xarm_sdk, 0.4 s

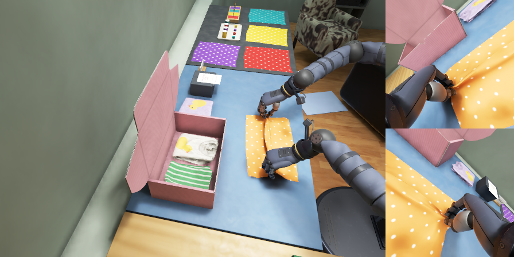R 641 -177 830, -2 0 -100, 100 7 -2, 0, tips 15 40 124, 21 53 125, 5 53 125, -12 47 121, -28 49 109. L 623 107 832, -2 0 -100, -100 -4 2, 0, tips 16 -40 125, 22 -54 126, 5 -52 125, -12 -47 122, -28 -49 109. Base. Camera 812 648 1588, 14 -66 -73, -98 -19 -1
right.set_servo_cartesian([641.0, -177.0, 829.6, -178.7, 0.0, 93.9])
right.set_gripper_position(0)
right.move_thumb(14.8, 39.8, 123.9)
right.move_index(21.2, 53.4, 125.0)
right.move_middle(5.3, 53.1, 125.4)
right.move_ring(-12.2, 46.7, 121.1)
right.move_little(-28.1, 49.3, 109.1)
left.set_servo_cartesian([622.9, 107.1, 831.9, 178.9, 0.0, -87.8])
left.set_gripper_position(0)
left.move_thumb(16.1, -40.3, 125.0)
left.move_index(21.6, -54.2, 126.5)
left.move_middle(4.9, -52.5, 125.3)
left.move_ring(-12.1, -47.0, 121.8)
left.move_little(-27.9, -49.3, 109.2)
base.move(0.0, 0.0, 0.0)

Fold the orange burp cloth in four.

right.set_servo_cartesian([640.3, -177.3, 845.0, -178.6, 0.1, 93.9])
right.move_thumb(20.4, 76.5, 103.3)
right.move_index(19.1, 34.7, 115.8)
right.move_middle(4.9, 41.1, 119.2)
right.move_ring(-12.1, 47.1, 121.1)
right.move_little(-27.9, 50.0, 109.1)
left.set_servo_cartesian([622.8, 107.4, 846.2, 178.9, 0.0, -88.3])
left.move_thumb(21.1, -80.1, 102.4)
left.move_index(18.8, -29.3, 114.5)
left.move_middle(5.0, -41.5, 119.8)
left.move_ring(-12.1, -46.9, 121.8)
left.move_little(-27.9, -49.5, 109.2)
base.move(-0.2, 0.0, 0.0)
